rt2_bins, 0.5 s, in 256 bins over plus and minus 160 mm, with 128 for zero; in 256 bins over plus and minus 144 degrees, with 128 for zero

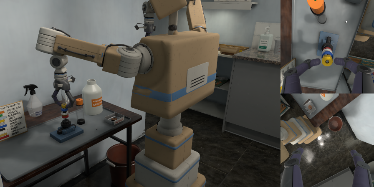R 355 -255 401, 0 0 -100, 79 -61 0, 126, tips 0 -74 146, 0 74 147. L 434 311 164, 0 0 -100, -97 -24 0, 32, tips 0 25 130, 0 -24 130. Base. Camera -536 884 645, 60 -72 -35, -76 -64 2

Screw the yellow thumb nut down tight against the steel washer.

0 128 128 128 128 128 128 0 128 128 128 128 128 128 128 128 128 128 128 128 213 128 125 128 128 134 128 128 128 128
